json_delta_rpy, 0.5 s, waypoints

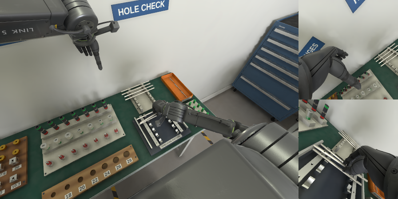R 433 -251 885, 15 0 -99, 99 1 15, 4, tips 12 29 105, 20 45 106, 5 47 106, -8 34 52, -18 33 48. L 562 -65 1197, 0 0 -100, -100 0 0, 81, tips 13 10 103, 18 -89 104, 3 -90 105, -11 -90 102, -24 -88 86. Base. Head -29 52. Camera 120 -38 1476, 54 -30 -79, -48 -88 0

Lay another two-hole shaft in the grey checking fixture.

{"right": {"position": {"x": -33.5, "y": 0.0, "z": -12.2}, "rotation": {"roll": -0.1, "pitch": 4.9, "yaw": 0.1}, "grip": 0.00, "thumb": {"thumb_x": 1.0, "thumb_y": 5.0, "thumb_z": -0.8}, "index": {"index_x": -0.6, "index_y": -2.6, "index_z": -0.8}, "middle": {"middle_x": -0.1, "middle_y": -1.7, "middle_z": -0.7}, "ring": {"ring_x": 0.0, "ring_y": 0.0, "ring_z": -0.2}, "little": {"little_x": 0.2, "little_y": 0.0, "little_z": 0.5}}, "left": {"position": {"x": -0.1, "y": 0.1, "z": 0.1}}, "base": {"forward": -0.1, "left": -0.1, "turn_left": 0.0}}
